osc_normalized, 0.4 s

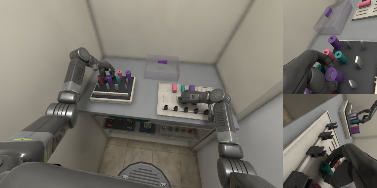R 544 -190 30, 54 1 -84, -3 100 0, 20, tips 15 27 124, 24 62 125, 6 61 125, -10 40 65, -21 39 59. L 598 318 108, -1 -2 -100, -79 61 -1, 33, tips 15 -22 124, 24 -71 125, 6 -71 125, -10 -43 56, -22 -41 51. Base. Head 9 51. Camera 67 13 643, 62 10 -78, 16 -99 0

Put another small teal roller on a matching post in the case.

[-0.088, 0.177, 0.296, 0.046, -0.157, 0.169, 0.92, 0.003, 0.012, -0.005, -0.004, -0.011, -0.002, -0.005, -0.007, -0.005, 0.000, 0.000, -0.017, 0.001, 0.000, -0.015, -0.026, -0.043, 0.172, -0.037, 0.012, -0.007, 0.15, 0.000, 0.022, 0.001, 0.001, -0.020, 0.001, 0.000, -0.020, 0.001, 0.000, 0.000, 0.000, 0.000, 0.000, 0.000, 0.000, 0.000, 0.000, 0.000, 0.000]
